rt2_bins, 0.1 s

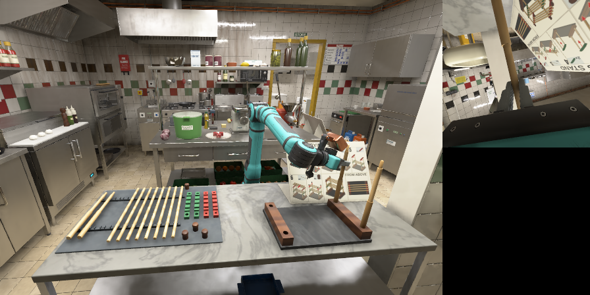R 670 37 245, 16 95 -26, -99 16 0, 13. Base. Camera 1146 -753 589, -85 40 -34, 42 91 0

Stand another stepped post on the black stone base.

0 128 128 128 129 128 128 239 128 128 128
